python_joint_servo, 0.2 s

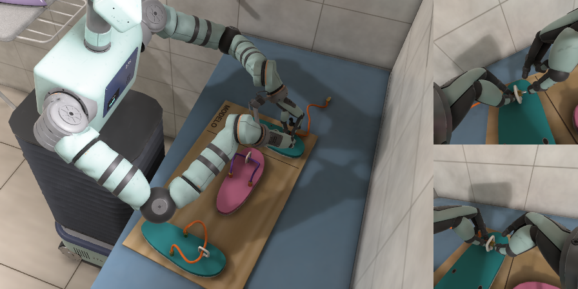R joints 70 24 -44 93 50 -76 112, 611 82 877, 8 66 -75, 99 -12 0, 11, tips 13 23 104, 13 56 106, 5 37 62. L joints 59 46 -34 105 64 -88 95, 616 129 854, 10 -35 -93, -99 -14 -5, 0, tips 14 -32 105, 13 -47 106, 5 -37 55. Torso joints 153. Base. Camera 683 -774 1874, -20 60 -78, 94 35 3
right.servo_j([1.218, 0.413, -0.776, 1.630, 0.878, -1.328, 1.949])
right.gripper.move(0.011)
right.move_thumb(0.013, 0.023, 0.104)
right.move_index(0.013, 0.056, 0.106)
right.move_middle(0.005, 0.037, 0.062)
left.servo_j([1.024, 0.803, -0.596, 1.841, 1.113, -1.533, 1.652])
left.gripper.move(0.000)
left.move_thumb(0.014, -0.032, 0.105)
left.move_index(0.013, -0.047, 0.106)
left.move_middle(0.005, -0.037, 0.055)
torso.move(0.153)
base.move(0.000, 0.000, 0.000)

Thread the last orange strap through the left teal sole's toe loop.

right.servo_j([1.194, 0.423, -0.776, 1.613, 0.872, -1.229, 1.882])
right.move_thumb(0.013, 0.022, 0.104)
right.move_index(0.012, 0.056, 0.106)
left.move_thumb(0.014, -0.041, 0.102)
left.move_index(0.015, -0.033, 0.101)
